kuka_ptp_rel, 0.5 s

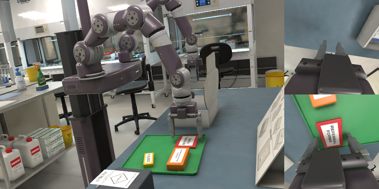R joints 8 50 25 82 0 24 76, 482 -247 39, 0 0 -100, -100 -10 0, 94. L joints 19 27 24 108 0 20 -18, 390 300 134, 1 0 -100, 1 -100 0, 34. Torso joints 814. Base. Camera 802 -1218 461, -43 87 -23, 90 41 -14

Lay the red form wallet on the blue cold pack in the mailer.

R: PTP_REL {A1 0.03, A2 2.98, A3 0.40, A4 -1.95, A5 -0.01, A6 -1.44, A7 -0.02}
L: PTP_REL {A1 0.02, A2 -0.04, A3 0.02, A4 0.05, A5 0.01, A6 -0.04, A7 -0.03}
